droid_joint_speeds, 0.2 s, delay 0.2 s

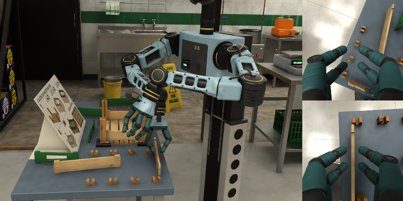R joints 70 1 -100 88 -125 53 -58, 397 189 79, 20 46 -87, 91 -42 -1, 20, tips 19 -18 131, 19 18 131, -19 19 131, -19 -18 131. L joints 67 62 -70 114 -123 74 -38, 543 250 201, 50 -1 -87, -1 -100 0, 21, tips 19 19 131, 19 -18 131, -19 -18 131, -19 18 131. Torso joints 762. Base. Camera 1007 1228 665, -46 -83 -30, -88 48 2

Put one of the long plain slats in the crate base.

[-0.06, -0.03, -0.04, -0.08, -0.04, -0.06, -0.01, 0.97, 0.000, 0.017, -0.006, 0.000, -0.027, -0.011, 0.000, -0.023, -0.011, 0.000, 0.023, -0.011, 0.00, 0.00, 0.00, 0.00, 0.00, 0.00, 0.00, 0.81, 0.000, 0.000, 0.000, 0.000, 0.000, 0.000, 0.000, 0.000, 0.000, 0.000, 0.000, 0.000, 0.000, 0.000, 0.000, 0.00]
